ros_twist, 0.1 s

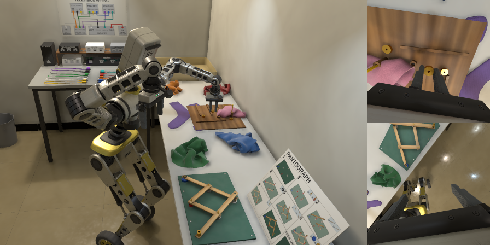R 331 -268 421, 0 0 -100, 0 -100 0, 110. L 295 552 73, 0 0 -100, -87 -49 0, 23. Base. Camera 865 -1121 999, -36 78 -51, 89 45 5

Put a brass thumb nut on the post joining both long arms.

right_twist: {linear: {x: 0.000, y: 0.000, z: 0.000}, angular: {x: 0.00, y: 0.00, z: 0.00}}
right_gripper: {position: 0.110}
left_twist: {linear: {x: 0.021, y: -0.070, z: 0.204}, angular: {x: 0.01, y: -0.01, z: 0.04}}
left_gripper: {position: 0.000}
cmd_vel: {linear: {x: 0.000, y: 0.000}, angular: {z: 0.00}}
